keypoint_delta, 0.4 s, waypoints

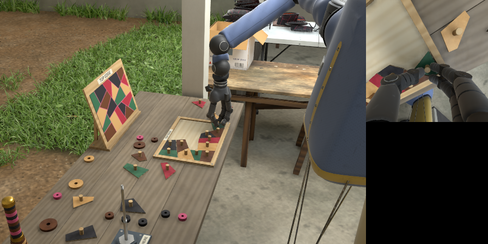R 163 926 1703, 0 100 -1, 77 0 64, 9, tips 0 -16 176, 15 16 178, -15 15 178. Base. Camera 966, 0 48 88, 100 0 0

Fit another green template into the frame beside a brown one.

R505502502501500503494501496t500501499i500498499m500500500 B500500500
